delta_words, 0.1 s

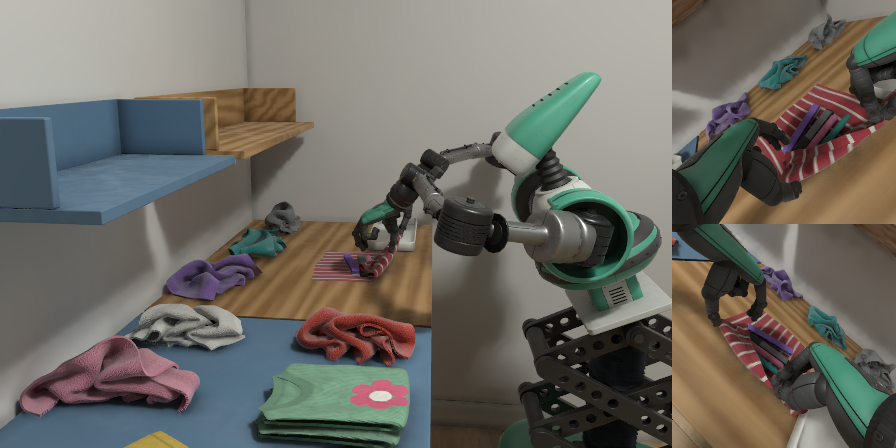R 167 432 1699, -2 99 -13, -99 -3 -11, 0, tips 14 39 125, 25 47 125, 5 50 126, -10 43 56, -22 42 51. L 104 433 1560, 2 99 12, 92 3 -39, 57, tips 16 -11 124, 24 -82 126, 6 -83 126, -10 -40 66, -22 -40 58. Base. Camera 511, 0 23 97, 100 0 0

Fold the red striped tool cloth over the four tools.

R right 11 up 1 away 1 tipright 2 open 1t504524490i495490495m500487493r500500500l501499500 L left 2 up 2 near 1 tipnear 1 tipright 1 close 1t500500500i500500500m500500500r500500499l500501501 B500500500
